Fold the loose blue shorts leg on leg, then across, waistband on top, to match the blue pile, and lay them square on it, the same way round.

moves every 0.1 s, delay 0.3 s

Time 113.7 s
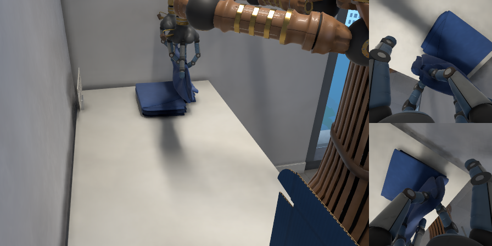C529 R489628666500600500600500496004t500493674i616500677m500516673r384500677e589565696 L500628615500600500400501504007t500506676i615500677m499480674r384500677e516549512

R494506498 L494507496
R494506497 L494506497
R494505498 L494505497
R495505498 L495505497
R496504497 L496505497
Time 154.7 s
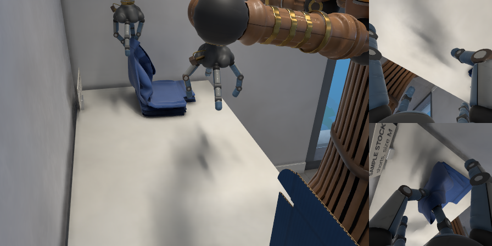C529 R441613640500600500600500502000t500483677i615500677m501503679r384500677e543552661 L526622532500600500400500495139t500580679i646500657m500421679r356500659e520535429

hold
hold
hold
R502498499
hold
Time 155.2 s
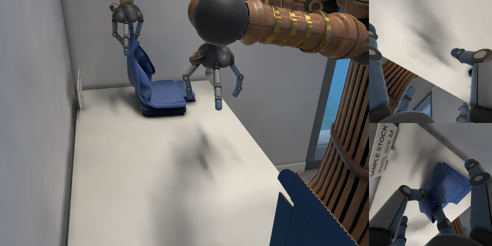C529 R440612640500600500600500502000t500483677i615500677m501503679r384500677e542552660 L526622532500600500400500495139t500580679i646500657m500421679r356500659e520535429

hold
hold
hold
hold
hold
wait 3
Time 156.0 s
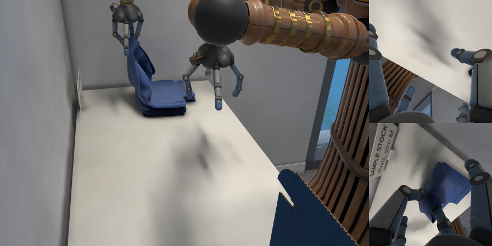C529 R440612640500600500600500502000t500483677i615500677m501503679r384500677e543552660 L526622532500600500400500495139t500580679i646500657m500421679r356500659e520535429

R500497499
R498496499500501500500
R496495498
R494495497
R494494497
R494493498
R493493498
R493494498501501501500
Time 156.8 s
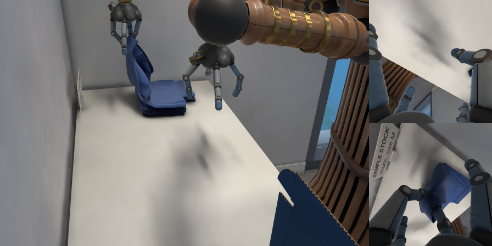C529 R437611640500600500600500501000t500483677i615500677m501503679r384500677e541551657 L526622532500600500400500495139t500580679i646500657m500421679r356500659e520535429

R494494498
R495494498
R496495498
R497496499
R499497499
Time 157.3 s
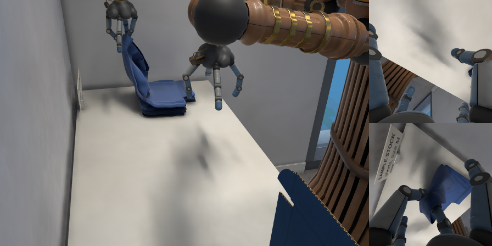C529 R433608639500600500600500500000t500483677i615500677m501503679r384500677e537550652 L526622532500600500400500495139t500580679i646500657m500421679r356500659e520535429

hold
hold
hold
hold
hold
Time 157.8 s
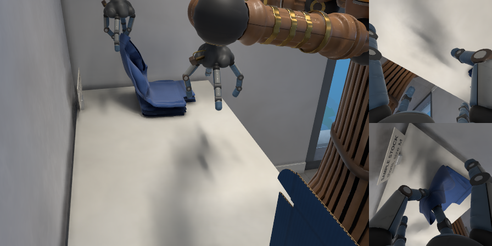C529 R431607639500600500600500500000t500483677i615500677m501503679r384500677e535549649 L526622532500600500400500495139t500580679i646500657m500421679r356500659e520535429

hold
hold
hold
R504500500499500499500
R507501501499501498500
R509502502500501498500
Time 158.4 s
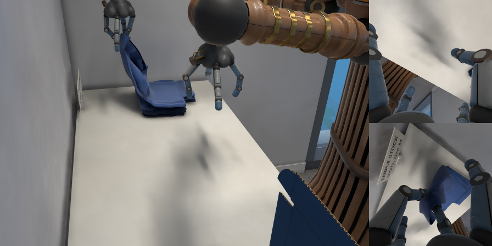C529 R431607639500600500600500500000t500483677i615500677m501503679r384500677e535549649 L526622532500600500400500495139t500580679i646500657m500421679r356500659e520535429

R510502503500500498500
R511503503500500497500
R513504503500500496500
R514505504500500496500e500502499
R515506505500500496500e500502500
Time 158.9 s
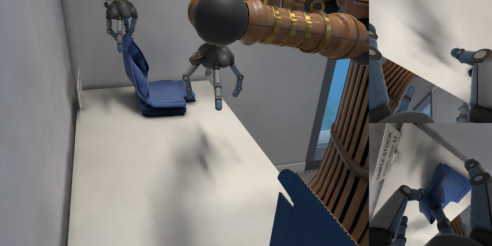C529 R435609641503600500600497499000t500483677i615500677m501503679r384500677e536550651 L526622532500600500400500495139t500580679i646500657m500421679r356500659e520535429

R515505505500500496500e500504500
R516506505500500496500e500504501
R516507506500500496500e499506501
R517507506500500495500e499508500
R517507505500500495500e499507500
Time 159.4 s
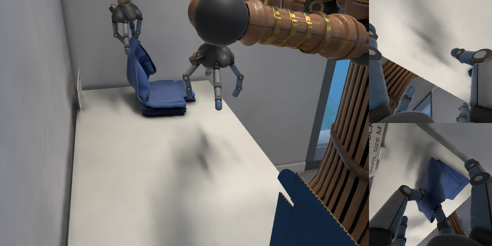C529 R442613643511599500599489499000t500483676i615500677m501503679r384500677e539551654 L526622532500600500400500495139t500580679i646500657m500421679r356500659e520535429

R517508505500501495500e502506501
R518508505500501495500
R518508505500500495500
R517508505500500495500
R516509505500500496500
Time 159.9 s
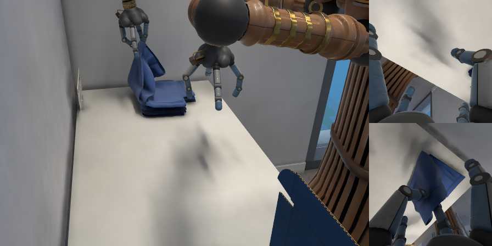C529 R451618647519598500598481498000t500483676i615500677m501503679r384500677e542554659 L526622532500600500400500495139t500580679i646500657m500421679r356500659e520535429

R516508504500500496500
R515507505500500496500
R514506504500500496500
R513506503500500496500e499499499
R512506503500500497500e499495499 Le499501501
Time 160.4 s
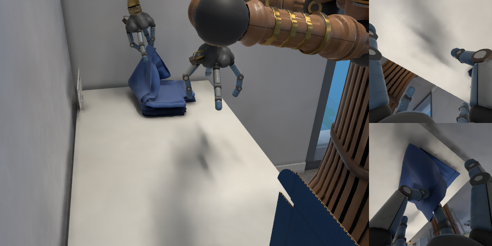C529 R460623650527596500596473498000t500483676i615500677m501503680r384500677e545558664 L526622532500600500400500495139t500580679i646500657m500421679r356500659e520535429

R511505503500501497500e498498498
R510504502500501497500e498502497
R507502501e499501498
R505501500500500499500
hold
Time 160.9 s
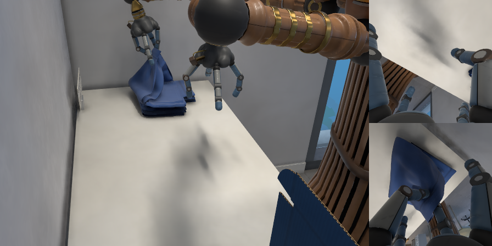C529 R466627653533594499594467498000t500483676i615500677m501503680r384500677e547558666 L526622532500600500400500495139t500580679i646500657m500421679r356500659e520535429

hold
hold
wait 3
R504499496500500502500
R506500493500500504500
R509500492500500506500
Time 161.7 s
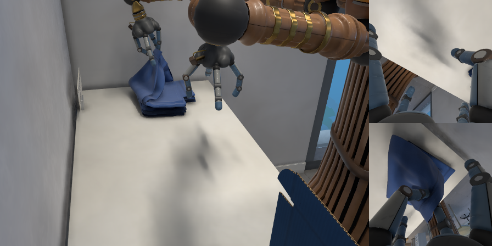C529 R468628653534594499594466498000t500483676i615500677m501503680r384500677e548558667 L526622532500600500400500495139t500580679i646500657m500421679r356500659e520535429

R512501491500500507500
R513503489500500508500
R514504488500500508500
R515506488500500508500e521505517
R516507489499500508500e520506516
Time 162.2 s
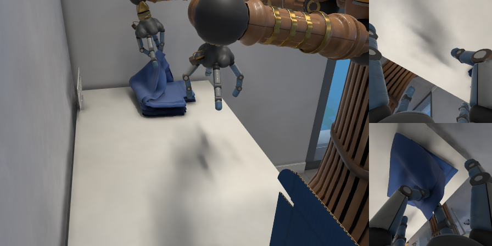C529 R471629650526596500596474498000t500483676i615500677m501503680r384500677e555558674 L526622532500600500400500495139t500580679i646500657m500421679r356500659e520535429

R516506490499500508500e520506515
R515506491499500507500
R513505493500500506500
R510504494500500504500
R506502496499500502500
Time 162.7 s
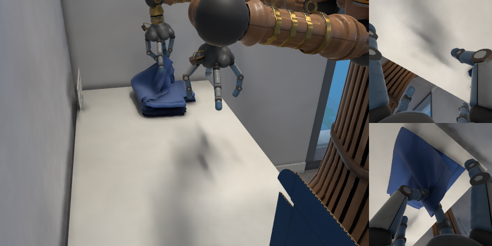C529 R478633644510599500599490498000t500483676i615500677m501503679r384500677e568560684 L526622532500600500400500495139t500580679i646500657m500421679r356500659e520535429

hold
hold
hold
hold
hold
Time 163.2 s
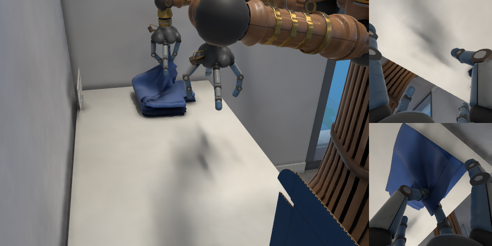C529 R482636642504600500600496498000t500483676i615500677m501503679r384500677e573563688 L526622532500600500400500495139t500580679i646500657m500421679r356500659e520535429

hold
R504501497500500502500
R507504495500500504500
R509505494500500505500
R511507493500500506500
R513510493500500507500
R515511494500500508500
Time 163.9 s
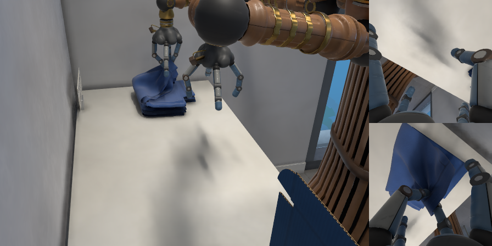C529 R483637641501600500600499498000t500483676i615500677m501503679r384500677e576564689 L526622532500600500400500495139t500580679i646500657m500421679r356500659e520535429

R515513495500500509500e521510509
R516514495500500509500
R516515496500500508500
R515516497500500508500
R513514498500500507500
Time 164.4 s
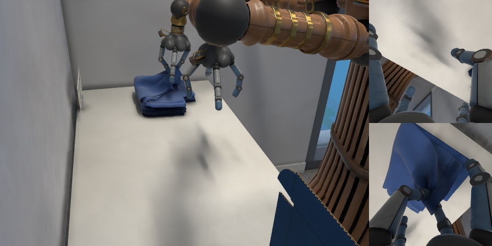C529 R489643639487599500599513498000t500483677i615500677m501503679r384500677e586569695 L526622532500600500400500495139t500580679i646500657m500421679r356500659e520535429

R513513499500500506500
R511512499500500506500
R509509499500500504500
R505504500500500502500
hold
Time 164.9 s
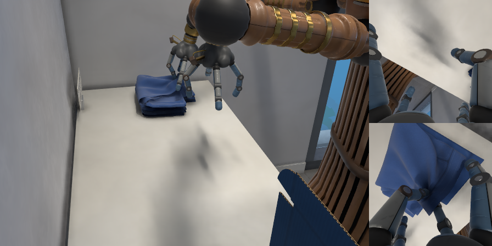C529 R496652638473596500596527498000t500483677i615500677m501502679r384500677e599577698 L526622532500600500400500495139t500580679i646500657m500421679r356500659e520535429

R501499499
hold
hold
R502500500500500503500
R504501500500500505500
R506502500501501507500
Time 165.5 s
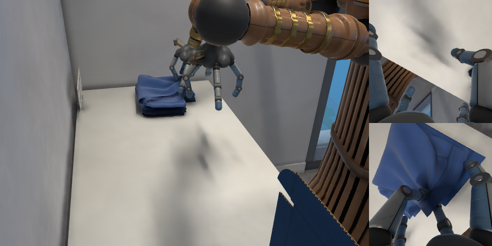C529 R498654638469595500595531498000t500482677i615500677m501502679r384500677e604580699 L526622532500600500400500495139t500580679i646500657m500421679r356500659e520535429

R506502500501501509500
R506503500500500510500
R507504501500501510500
R507504500500501511500
R507504500501501511500
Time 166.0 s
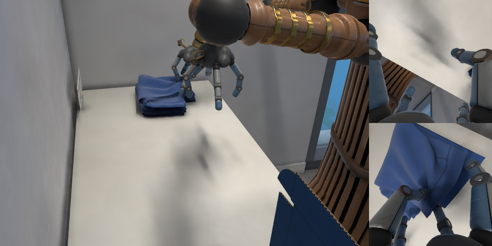C529 R499655638460592501591540497000t500482677i615500677m501502679r384500677e611584700 L526622532500600500400500495139t500580679i646500657m500421679r356500659e520535429

R507504501501501510500
R506503500500501509500
R505502500500500508500
R504501500500500506500
R503501499
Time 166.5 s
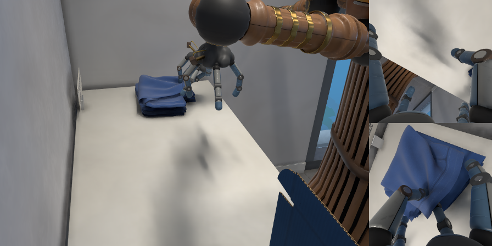C529 R502658639443582503582557496000t500482677i615500677m501502679r384500677e626594699 L526622532500600500400500495139t500580679i646500657m500421679r356500659e520535429

hold
R501499499501500501500
hold
hold
Rm499460466
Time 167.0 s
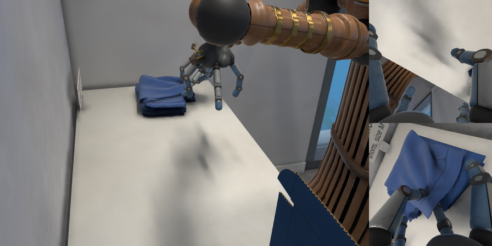C529 R503659639436577503577564496000t500482677i615500677m501502679r384500677e633599697 L526622532500600500400500495139t500580679i646500657m500421679r356500659e520535429

Rt500519488i508500496m499473477r492500496
Rt500505496i517500491m499500493r483500491
Rt500495501i528500482m499525503r477500486
Rt500492503m499523501r483500489
Rt500490504m499522501r486500490
Rt500496501i505500495m499508499r491500493
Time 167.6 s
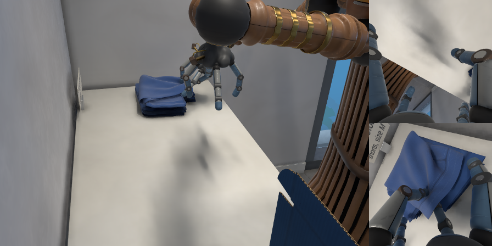C529 R503659639436576504576564496001t500483676i623500674m501504678r377500673e634600697 L526622532500600500400500495139t500580679i646500657m500421679r356500659e520535429

Rm500501500
Rt500501500
Rt500501500i501500499r498500498
hold
hold
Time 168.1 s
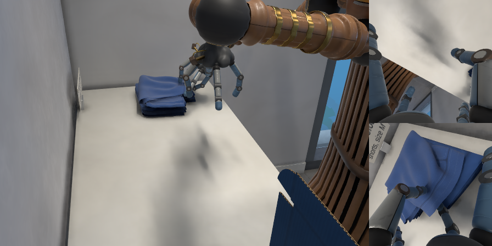C529 R503659639436576504576564496033t500474679i645500658m500527678r355500659e634600697 L526622532500600500400500495139t500580679i646500657m500421679r356500659e520535429

R505499500500500499500
R510498501
R514498502500500499500
R516498503
R517497503500500498500
R518496503
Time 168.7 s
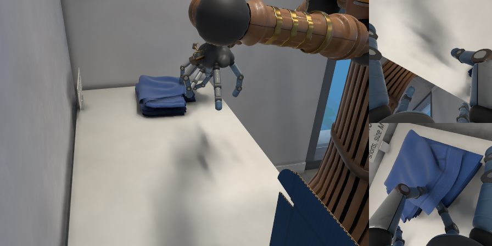C529 R505659640436577503577564496030t500475679i646500657m500525679r356500659e635599697 L526622532500600500400500495139t500580679i646500657m500421679r356500659e520535429

R517496503500500498500
R516496503500500497500e511494502
R515495502e509493501
R514495502500500498500e508491502
R511495501
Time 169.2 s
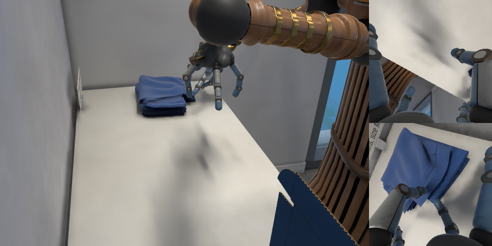C529 R514658642438579504579562496030t500475679i646500657m500525679r356500659e643594699 L526622532500600500400500495139t500580679i646500657m500421679r356500659e520535429

R508496501500500499500
hold
hold
hold
R501499499
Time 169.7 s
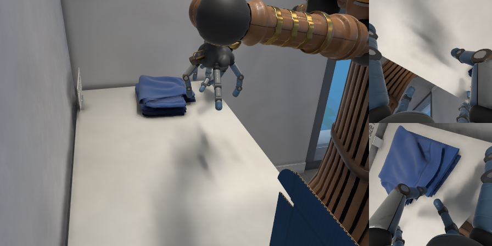C529 R521656643441581503581559496030t500475679i646500657m500525679r356500659e649591699 L526622532500600500400500495139t500580679i646500657m500421679r356500659e520535429

Rt500499500
Rt500488504i495500504m500512504r503500502
Rt500461508i484500512m500539508r514500510
Rt500440506i472500518m500566505r526500516
Rt500437498i470500517m500569496r522500512
Rt500454492m500548492r518500507
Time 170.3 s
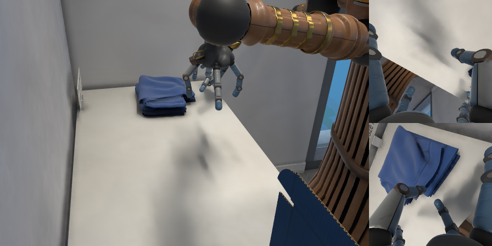C529 R521656644441581503581559496044t500467682i643500660m500532681r360500662e649590699 L526622532500600500400500495139t500580679i646500657m500421679r356500659e520535429

Rt500475493r509500503
Rt500490496
hold
R501498499t500506499i496500500m500499499r504500500 Lt500502500m500497500
R500493499499501499500t500515500i491500500m500492500r509500500 L503499499t500508500m500491500
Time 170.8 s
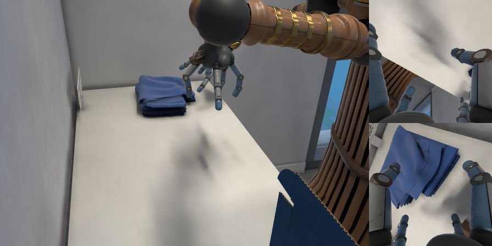C529 R521656644441581503581559496195t500391680i611500679m500608680r389500679e649590699 L526622532500600500400500495139t500580679i646500657m500421679r356500659e520535429

R499488500499502497500t500512500i488500500m500489500r511500500 L505498499t500513500m500486500
R497484500499503496500t500508500i489500500m500489500r511500500 L506497499t500515500m500483500
R495481500499504496500t500504500i489500500m500490500r511500500 L507497499t500518500m500483500
R493480500499504495500t500504500i489500500m500490500r511500500 L509497499t500515501m500483500
R492480501499504494500t500504500i489500500m500490500r511500500 L510496499
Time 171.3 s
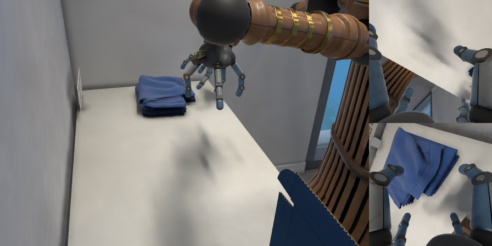C529 R521652644444583504582556493175t500404679i599500679m500599680r400500679e647588700 L527621532500600500400500495161t500590679i646500657m500410679r356500659e520535429

R489480501498505494500t500506500i489500500m500490500r511500500 L510496499t500506499
R486479501498505494500t500507500i489500500m500490500r511500500 L510496499
R483480501498505493500t500508500i491500500m500489500r509500500 L511495499t500501499
R481482500498506492500t500508500i495500500m500496500r504500500 L512495499
R479485500498506492500t500508500i497500500m500496500r503500500 L512495499
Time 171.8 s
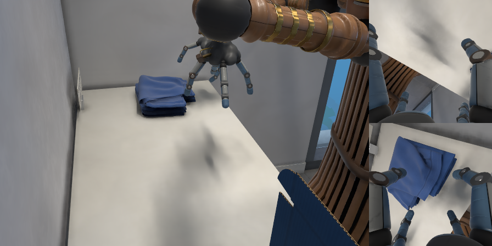C529 R516642645453588505587547484152t500412679i582500679m500584679r417500679e634578703 L531620532500600500400500495195t500609679i646500657m500390679r356500659e520533430

R477486501498506493500t500499500i496500500m500496500r504500500 L512495499
R474489500498506493500t500509500i480500498m500480498r521500498 L513495499
R473491500498506492500t500502500i500500499m500499500r501500500 L513495499
R472494500498507492500t500501500i503500500m500503500r497500500 L512495499
R471496500498507493500t500500499i510500500m500509500r490500500 L512495499
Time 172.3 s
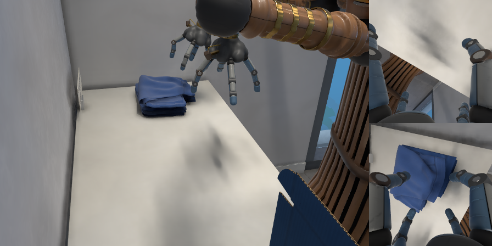C529 R504634646467594505590533472134t500420679i574500679m500574679r426500679e614569703 L537617532500600500400500495195t500609679i646500657m500390679r356500659e521531431

R471499500498506493500i505500501 L512495500
R472500500498505493500 L512495500e498502503
R473502499499505494500i501500500r499500500 L512496499
R474504499499506494500 L511496499
R477505499499506494500 L510496499
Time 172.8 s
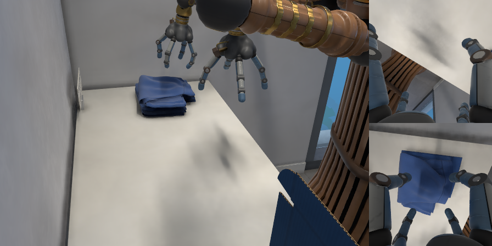C529 R488632646483598504590517460129t500425679i575500679m500574679r426500679e592565697 L544615532500600500400500495195t500609679i646500657m500390679r356500659e521529432

R478505499499505495500 L510496499
R481506499499504496500 L509496499
R483506499499503497500 L508497499
R487505499499503497500 L506497499
R490504499500502498500e484500489 L505498499
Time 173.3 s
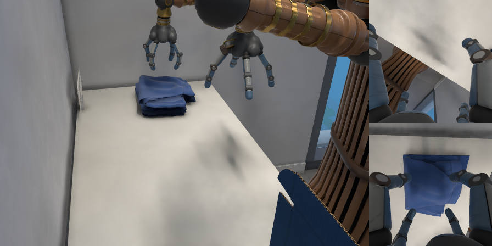C529 R474635646495600501587505450129t500426678i575500679m500574679r425500679e575565689 L549613532500600500400500495195t500609679i646500657m500390679r356500659e520527434

R495502499500501499500e490499493 L504499499
hold
hold
hold
hold
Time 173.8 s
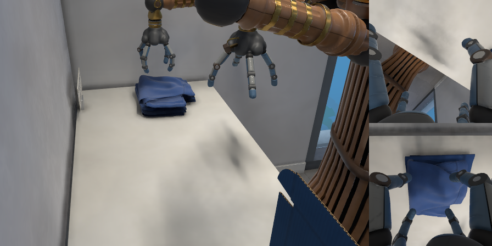C529 R469638646501600500585499447129t500426678i575500679m500574679r425500679e567566683 L551612532500600500400500495195t500609679i646500657m500390679r356500659e520526435

hold
L501500499
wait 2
R507498500500500502500
R513498501499499504500
R519499504498498506500
R523501505498497508500
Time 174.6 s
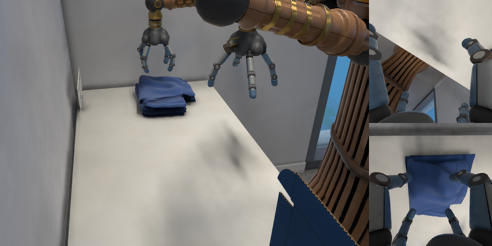C529 R469638646500600500585500447129t500426678i575500679m500574679r425500679e567566684 L551612532500600500400500495195t500609679i646500657m500390679r356500659e520527435

R525504504497497510500e539512520
R524507503496497511500
R522510503496497512500
R519514503496496512500
R515517502496496512500
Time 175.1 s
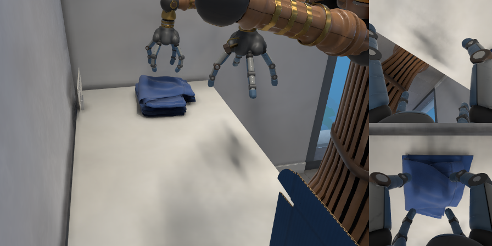C529 R479639648487599496586510450129t500426678i575500679m500574679r425500679e584570693 L551612533500600500400500495195t500609679i646500657m500390679r356500659e520527435

R511518501496497511500
R508518501496497510500
R505517500497497509500
R504516499498498507500
R503514499499499504500
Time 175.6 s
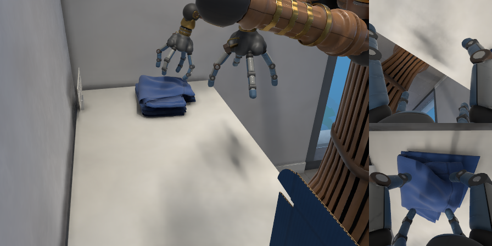C529 R487647650466593488585526455129t500425678i575500679m500574679r425500679e607585699 L551612533500600500400500495195t500609679i646500657m500390679r356500659e520527434

R502511500499500502500
R501510499
R501507499
R501504499
hold
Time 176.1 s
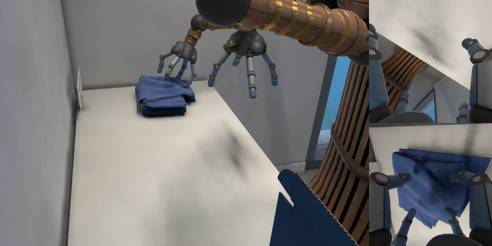C529 R488656650456588483584533456129t500426678i575500679m500574679r425500679e617596698 L551612532500600500400500495195t500609679i646500657m500390679r356500659e520527434

hold
Rm500502500
Rm501503501
hold
R500500500499500500500e498499500
R500500501497500499500e498499500
R502500501498502500500m501503500e500500500
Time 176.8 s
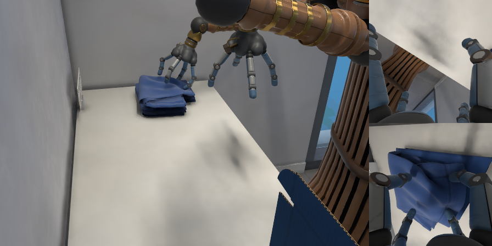C529 R488658650456588483584533456128t500426678i574500679m499573678r425500679e617597697 L551612532500600500400500495195t500609679i646500657m500390679r356500659e520527434

R503500502500503500500i501501501m501503500e502502500
R504500503500503500500e503504499
R505500504500504500500i503502501e504504499
R505500504500505501500e505502500
R505500504500505501500i504502500e504502500
